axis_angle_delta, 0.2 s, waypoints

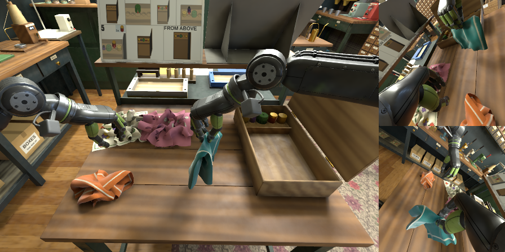R 445 -28 213, 0 0 -100, 28 96 0, 0, tips 14 35 124, 19 50 125, 8 49 126, -13 47 121, -28 49 110. L 470 233 176, 7 -7 -100, -63 77 -10, 26, tips 16 -26 124, 21 -67 126, 4 -67 125, -13 -68 122, -28 -70 109. Base. Head 0 40. Camera 109 15 538, 76 -1 -65, 0 -100 1

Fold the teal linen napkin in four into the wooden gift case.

right position: 0.2 -2.7 1.4; rotation: -0.01 0.01 -1.00 8.0; thumb: 0.5 3.2 -1.4; index: 0.0 -1.7 -0.8; middle: -0.2 -1.0 -0.5; ring: 0.0 0.1 0.0; little: 0.0 0.0 0.0
left position: 0.0 0.0 0.0; gripper: 2.7; thumb: 0.0 0.0 0.0; index: 0.0 0.0 0.0; middle: 0.0 0.0 0.1; ring: 0.0 0.0 0.0; little: 0.0 0.1 0.0
base: 0.0 0.0 0.0
